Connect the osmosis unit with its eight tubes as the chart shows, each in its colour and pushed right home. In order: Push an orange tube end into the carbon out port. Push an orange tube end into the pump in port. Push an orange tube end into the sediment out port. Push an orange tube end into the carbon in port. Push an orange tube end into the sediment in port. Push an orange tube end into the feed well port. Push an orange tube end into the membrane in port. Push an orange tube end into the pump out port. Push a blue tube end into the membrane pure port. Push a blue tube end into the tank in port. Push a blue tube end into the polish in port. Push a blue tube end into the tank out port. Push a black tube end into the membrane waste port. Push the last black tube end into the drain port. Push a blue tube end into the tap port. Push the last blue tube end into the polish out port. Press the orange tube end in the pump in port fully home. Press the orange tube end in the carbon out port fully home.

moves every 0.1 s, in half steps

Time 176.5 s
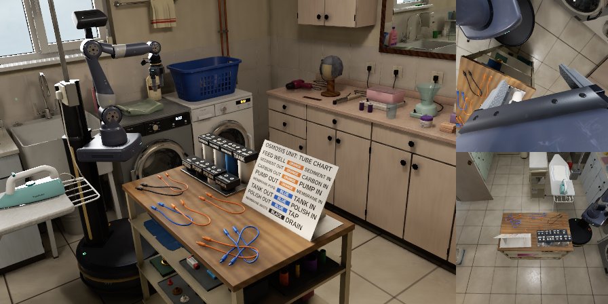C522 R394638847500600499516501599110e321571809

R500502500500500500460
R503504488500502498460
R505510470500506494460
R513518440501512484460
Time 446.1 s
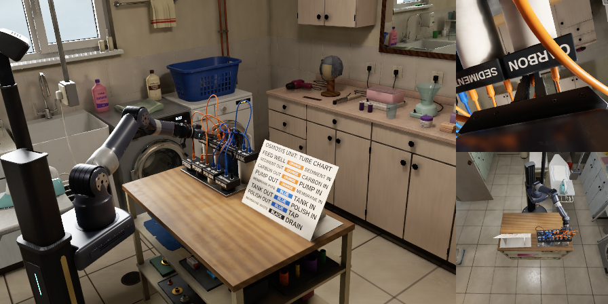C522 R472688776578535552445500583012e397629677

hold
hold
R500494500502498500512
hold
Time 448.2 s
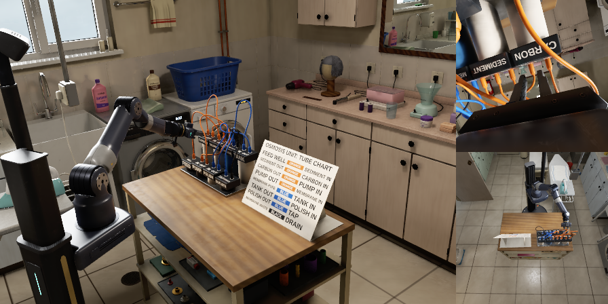C522 R462683770578535552444500583024e391616672

R440480457
R434478453
R432480451
R428478449
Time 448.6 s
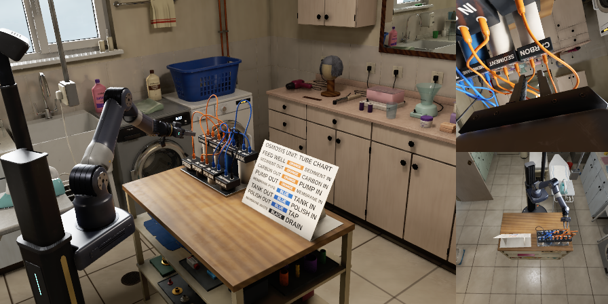C522 R446678759577535553444500583024e384604666

R422476445498502500500
R420476445
R416474442
R420474443
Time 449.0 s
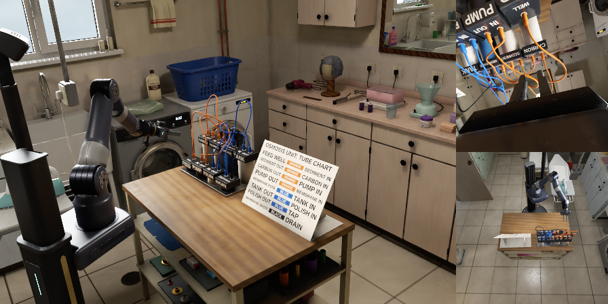C522 R429672747578536552444500583024e374593657

R434478453
R453486468
R475494481
hold
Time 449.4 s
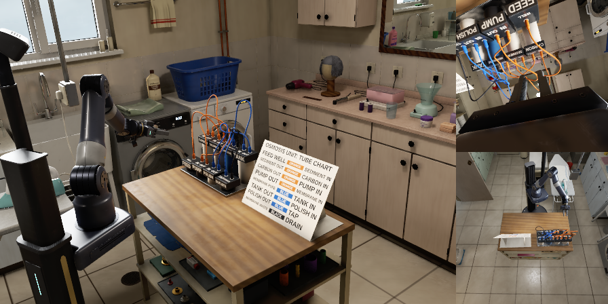C522 R418668740578536552444500583024e368588651

R500502498
hold
hold
hold
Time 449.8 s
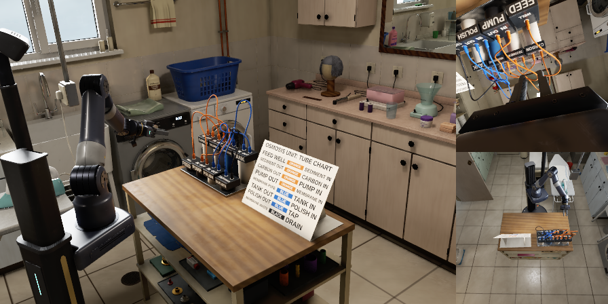C522 R418668740578536552444500583024e368588651

hold
hold
hold
hold
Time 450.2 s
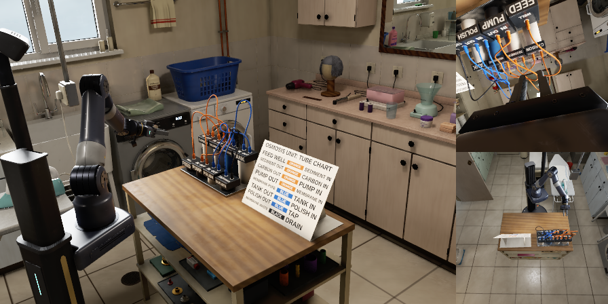C522 R418668740578536552444500583024e368588651

done
